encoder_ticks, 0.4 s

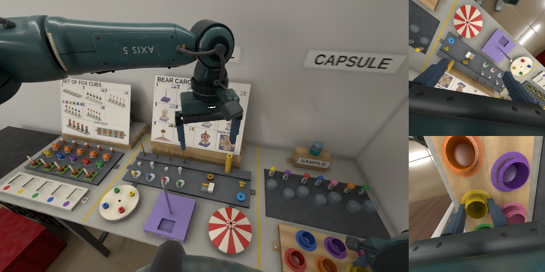R joints 33 102 -99 120 -127 31 -28, 144 -466 32, 0 -2 -100, 91 -41 0, 43. L joints 111 1 -96 83 -69 87 -100, 409 -76 361, 0 0 -100, 0 100 0, 110. Torso joints 496. Base. Head -10 40. Camera 113 -15 631, 75 -13 -64, -17 -98 0
2425,3209,922,3412,608,2403,1735,43,3308,2063,957,2996,1265,3041,915,110,496,0,0,2048,1934,2503

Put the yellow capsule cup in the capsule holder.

2424,3207,922,3411,607,2402,1736,57,3308,2063,956,2995,1265,3041,915,110,496,0,0,2048,1933,2503
